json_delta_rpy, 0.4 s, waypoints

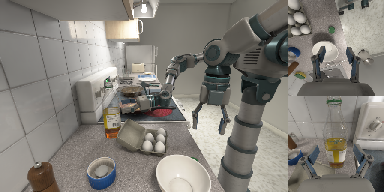R 672 109 148, 96 26 -11, 26 -97 1, 96. L 344 314 173, 1 1 -100, -96 28 -1, 62. Base. Camera 508 686 394, 9 -95 -31, -100 -9 -1

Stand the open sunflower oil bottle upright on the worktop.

{"right": {"position": {"x": -60.6, "y": -17.0, "z": 29.1}, "rotation": {"roll": 0.0, "pitch": -0.1, "yaw": 0.0}}, "left": {"position": {"x": 0.2, "y": 0.2, "z": 0.0}}, "base": {"forward": 0.0, "left": -0.1, "turn_left": 0.0}}
